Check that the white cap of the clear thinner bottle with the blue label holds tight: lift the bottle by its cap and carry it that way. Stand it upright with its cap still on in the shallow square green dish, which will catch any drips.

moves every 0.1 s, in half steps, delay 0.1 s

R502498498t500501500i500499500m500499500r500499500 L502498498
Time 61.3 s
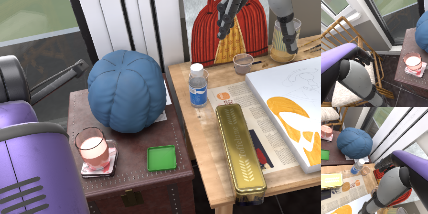C544 R550624440500600500418500558168t526482716i537682718m507683719r478684713l451681680e697577448 L413630350500600500582500442168t526518716i537318718m507317719r478316713l451319680e488603227

R492500500t500509501i500491501m500491500r500491500l500494504
R478500502t500512501i500486501m500488500r500488500l500491505
R454502505t500515501i500487500m500488500r500488500l500493504
R428502506t500513500i500489500m500488500r500488500 L502498500
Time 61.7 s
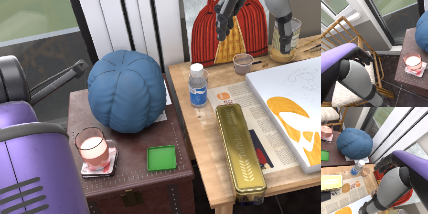C544 R547624441501600500418501558153t526492717i537670720m507673719r478673713l451674684e694578448 L412630350500600500582500442168t526518716i537318718m507317719r478316713l451319680e488603227

R408502508t500513500i500488500m500488500r500488500l501492504e387538487
R396502508t500513500i500488500m500488500r500488500l501489504e380536483
R394506509t500513500i500488500m500488500r500488500l500490504e384530480
R398514508t500512500i500488500m500488500r500488500l500493503e396526478
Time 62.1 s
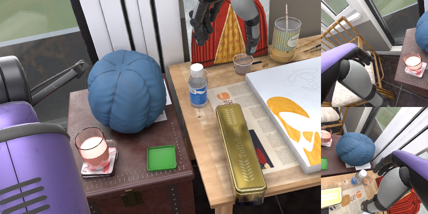C544 R527626442503600498418503558121t526509718i537655719m507658719r478658713l452662689e673584446 L413630350500600500582500442168t526518716i537318718m507317719r478316713l451319680e488603227

R414524507t500510500i500488500m500488500r500488500l500488502e420524477
R436532504t500510500i500488500m500488500r500488500l500484501e446522476
R462532503t500510500i500488500m500488500r500488500l500488500e473522479
R484526499t500509500i500488500m500488500r500488500l500489500
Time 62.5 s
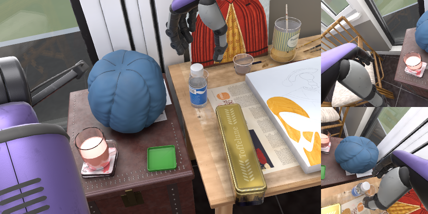C544 R510632443504600498418504557092t526523718i537639719m507642719r478642713l452646691e655587443 L412631350500600500582500442168t526518716i537318718m507317719r478316713l451319680e488604227

R498516500t500509500i500495500m500488500r500488500l500488500
R502508500t500509500i500495500m500495500r500495500
Rt500502500i500497500m500495500r500496500l500496500
Rt500502500l500499500
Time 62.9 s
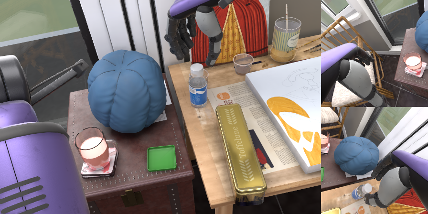C544 R508635444501600500418501558070t526534718i537630719m507630719r478631713l452633691e655589441 L413630350500600500582500442168t526518716i537318718m507317719r478316713l451319680e488603227

Rm500499500l500499500
Rt500508499i500496499m500498499
R502496498t500502500i500498500m500499500
R504494497t500506499i500496499m500498499
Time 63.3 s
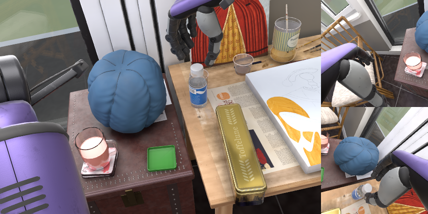C544 R508635444500600500418500558063t526538717i537626719m507627719r478629713l452632691e656589441 L413630350500600500582500442168t526518716i537318718m507317719r478316713l451319680e488603227

Rt500498501i500502501m500501501
hold
hold
Rt500499500i500501500
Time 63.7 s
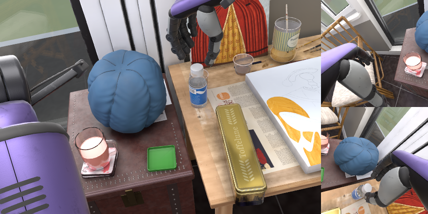C544 R508635444500600500418500558064t526537718i537627720m507628720r478629713l452632691e656589441 L413630350500600500582500442168t526518716i537318718m507317719r478316713l451319680e488603227

R500500500
R502514500
R502530498t500506500i500494500m500494500r500495500l500495500
R502546498
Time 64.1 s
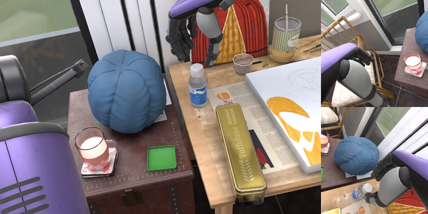C544 R508637444500600500418500558065t526536718i537628720m507628720r478629713l452632691e656589441 L413630350500600500582500442168t526518716i537318718m507317719r478316713l451319680e488603227

R502548498i500494500m500494500r500495500l500495500
R502540498t500503499i500498499m500498499r500497500e494522481
R504524499t500501500i500499500
R502510498l500499500
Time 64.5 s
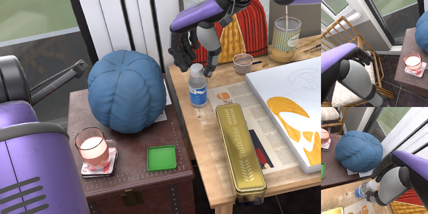C544 R508647444501600499418501558051t527543717i537621719m507621719r478623713l452626691e657592439 L413630350500600500582500442168t526518716i537318718m507317719r478316713l451319680e488603227

hold
hold
Rt500505500i500494500m500496501r500495500l500495500
hold
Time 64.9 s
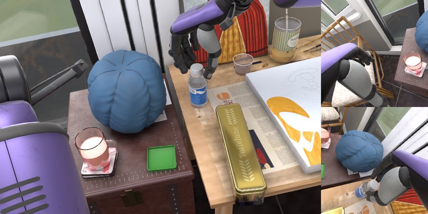C544 R508648444500600500418500558052t527543718i536621720m507621719r478622713l451625691e658593438 L413630350500600500582500442168t526518716i537318718m507317719r478316713l451319680e488603227

Rt500505500i500494500m500495500r500495500l500495500
R502498500t500505500i500494500m500494500r500495500l500495500
Ri500494500m500494500r500495500l500495500
Rt499504500i500494500m500495500r500495500l501495500
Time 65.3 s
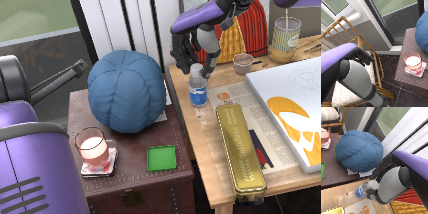C544 R508648444500600500418500558037t527550718i536612720m507614720r478615713l451618691e658593438 L413630350500600500582500442168t526518716i537318718m507317719r478316713l451319680e488603227

Rt499500500i500498500m500494500r500495500l501494500
Rm500494500r500495500l500495500
Ri500500499m500495499r500495500l500495500
Rt500503499i500497499m500499499r500494500l500494500
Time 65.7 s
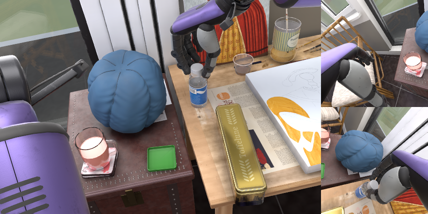C544 R508648444500600500418500558033t526549718i537610720m507607720r478608713l452611691e658593438 L413630350500600500582500442168t526518716i537318718m507317719r478316713l451319680e488603227

Rt501512497i500493498m500498499r500495500
Rt502520495i500489497m500496498
Rt502524494i499487497m500494498
Rt502516496i499490497m500495498
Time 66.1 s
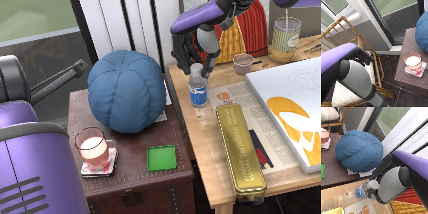C544 R508648444500600500418500558029t526552717i537609719m507607719r478603713l452606691e658593438 L413630350500600500582500442168t526518716i537318718m507317719r478316713l451319680e488603227

hold
hold
R502488500
R502476500
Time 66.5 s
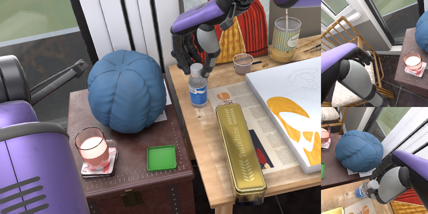C544 R508648444500600500418500558029t526553717i537609719m507607719r478603713l452606691e658593438 L413630350500600500582500442168t526518716i537318718m507317719r478316713l451319680e488603227

R502458500t502516496i500489497
R502446498
R500440500t502518496i499488497m500494498
R500440500t502520495i499487497e467486507
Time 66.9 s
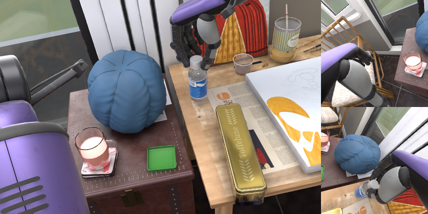C544 R508639444499600500419499558029t526553717i537609720m507607719r478603713l452606691e658591440 L413630350500600500582500442168t526518716i537318718m507317719r478316713l451319680e488603227

R502452498t502521494i499486496
R502468498m501493497
R500484500
hold
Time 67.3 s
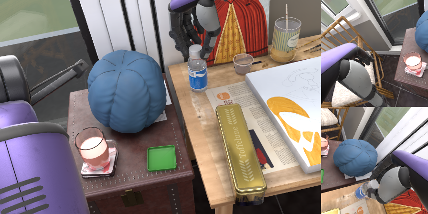C544 R508630444500600500419500558029t526553717i537609720m507608719r478602713l452606691e655588442 L413630350500600500582500442168t526518716i537318718m507317719r478316713l451319680e488603227

R502498498
hold
hold
hold
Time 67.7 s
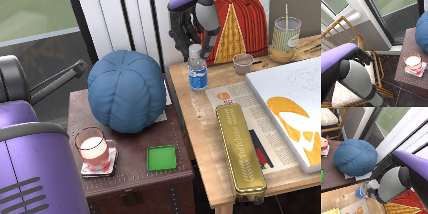C544 R508630444500600500418500558029t526553717i537609720m507607719r478602713l452606691e655588442 L413630350500600500582500442168t526518716i537318718m507317719r478316713l451319680e488603227

R499486496
R496474491
R487464474
R479466453e444504484
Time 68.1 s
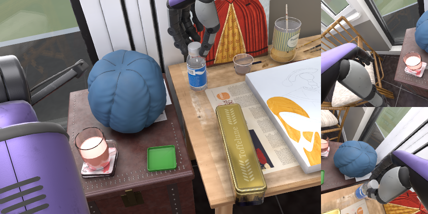C544 R507627443500600500419500558029t526553717i537609720m507607719r478602713l452606691e654587443 L413630350500600500582500442168t526518716i537318718m507317719r478316713l451319680e488603227

R466476431e430512473
R457486415502500500500e418516465
R449492406e416498476
R446496402e416478488
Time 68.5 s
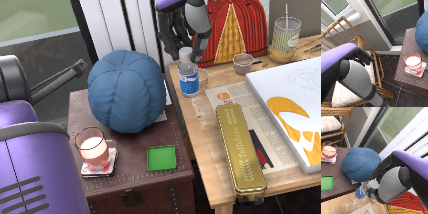C544 R499623427499600500419499558029t526553717i537609720m507607719r478602713l452606691e643589438 L413630350500600500582500442168t526518716i537318718m507317719r478316713l451319680e488603227

R445496405e416462496
R445498407e418456496
R442498410e416442500
R440502414e419452491
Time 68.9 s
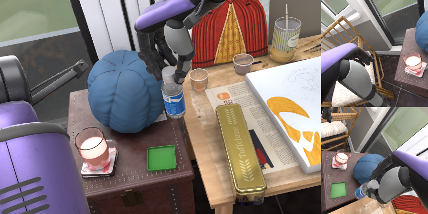C544 R488623407500600502419499559029t526553717i537609720m507607719r478602713l452606691e626582437 L413630350500600500582500442168t526518716i537318718m507317719r478316713l451319680e488603227

R447524425496498503500e434482476
R455550437e453490477
R472566459t503520494i499485495e476502482
R486564478e497516486
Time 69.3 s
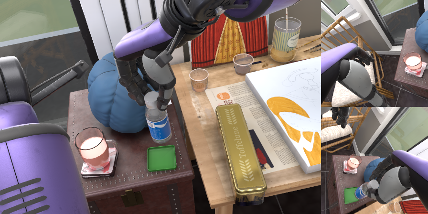C544 R476630392501600501419500558029t526553717i537609720m507607719r478602713l452606691e611574433 L413630350500600500582500442168t526518716i537318718m507317719r478316713l451319680e488604227

R500560488e507512497
R503548495499500506500e507498507
R502532500e505498505
R504520501
